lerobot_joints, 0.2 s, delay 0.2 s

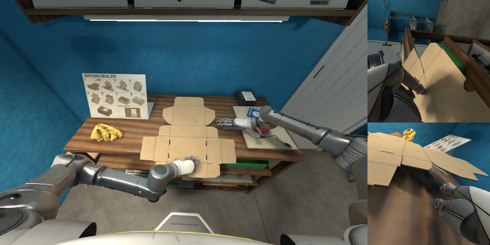R joints 45 59 -59 80 129 -43 -75, 648 -280 812, 9 28 -96, 31 90 30, 40, tips 30 104 101, 29 155 104, 5 166 110, -19 157 105. L joints 35 40 -94 123 -27 -53 22, 431 -4 818, 71 -1 -70, -3 100 -5, 73, tips 9 10 133, 16 -111 134, 7 -47 80, -11 -43 71. Torso joints 762. Base. Head 3 47. Camera 134 2 1459, 67 3 -74, 5 -100 0
{"right_j1.pos": 45.0, "right_j2.pos": 58.9, "right_j3.pos": -59.4, "right_j4.pos": 80.1, "right_j5.pos": 128.5, "right_j6.pos": -42.6, "right_j7.pos": -74.5, "right_grip.pos": 38, "right_thumb_x.pos": 30.4, "right_thumb_y.pos": 104.5, "right_thumb_z.pos": 101.3, "right_index_x.pos": 29.0, "right_index_y.pos": 155.2, "right_index_z.pos": 104.2, "right_middle_x.pos": 4.6, "right_middle_y.pos": 165.6, "right_middle_z.pos": 110.0, "right_ring_x.pos": -19.0, "right_ring_y.pos": 156.6, "right_ring_z.pos": 105.4, "left_j1.pos": 34.8, "left_j2.pos": 40.2, "left_j3.pos": -93.9, "left_j4.pos": 122.9, "left_j5.pos": -27.1, "left_j6.pos": -52.6, "left_j7.pos": 21.9, "left_grip.pos": 70, "left_thumb_x.pos": 8.8, "left_thumb_y.pos": 10.0, "left_thumb_z.pos": 132.7, "left_index_x.pos": 16.2, "left_index_y.pos": -111.4, "left_index_z.pos": 134.5, "left_middle_x.pos": 6.8, "left_middle_y.pos": -47.0, "left_middle_z.pos": 80.1, "left_ring_x.pos": -10.6, "left_ring_y.pos": -43.5, "left_ring_z.pos": 71.3, "t1.pos": 761.6, "forward.pos": 0.0, "left.pos": 0.0, "turn_left.pos": 0.0, "pan.pos": 2.7, "tilt.pos": 47.4}

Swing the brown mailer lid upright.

{"right_j1.pos": 43.7, "right_j2.pos": 51.9, "right_j3.pos": -56.3, "right_j4.pos": 75.2, "right_j5.pos": 130.6, "right_j6.pos": -44.9, "right_j7.pos": -80.5, "right_grip.pos": 38, "right_thumb_x.pos": 30.5, "right_thumb_y.pos": 103.8, "right_thumb_z.pos": 102.3, "right_index_x.pos": 29.3, "right_index_y.pos": 154.6, "right_index_z.pos": 104.7, "right_middle_x.pos": 4.5, "right_middle_y.pos": 165.0, "right_middle_z.pos": 110.5, "right_ring_x.pos": -19.0, "right_ring_y.pos": 156.6, "right_ring_z.pos": 105.4, "left_j1.pos": 34.8, "left_j2.pos": 40.3, "left_j3.pos": -93.9, "left_j4.pos": 122.8, "left_j5.pos": -27.2, "left_j6.pos": -52.3, "left_j7.pos": 22.1, "left_grip.pos": 70, "left_thumb_x.pos": 8.4, "left_thumb_y.pos": 10.1, "left_thumb_z.pos": 133.0, "left_index_x.pos": 16.2, "left_index_y.pos": -112.9, "left_index_z.pos": 134.3, "left_middle_x.pos": 6.8, "left_middle_y.pos": -47.0, "left_middle_z.pos": 80.6, "left_ring_x.pos": -10.6, "left_ring_y.pos": -43.5, "left_ring_z.pos": 71.3, "t1.pos": 761.1, "forward.pos": 0.0, "left.pos": 0.0, "turn_left.pos": 0.0, "pan.pos": 2.6, "tilt.pos": 47.4}
